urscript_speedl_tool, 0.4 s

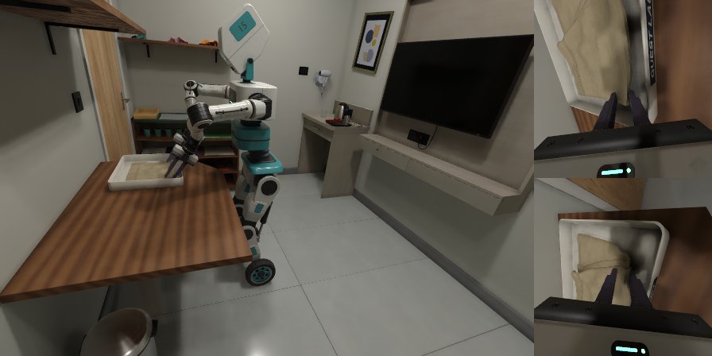R -535 575 1384, -55 82 -18, 78 58 25, 28. L -471 576 1182, -55 82 -17, 78 58 24, 28. Base. Camera 611, 3 42 91, 100 -7 0

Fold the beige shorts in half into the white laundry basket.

speedl(in_tool([0.000, 0.001, -0.053, 0.00, 0.00, 0.00]), a=5) # right
rq_move(199) # right
speedl(in_tool([0.001, 0.000, -0.054, 0.00, 0.00, 0.00]), a=5) # left
rq_move(199) # left
set_base([0.000, 0.000, 0.000])
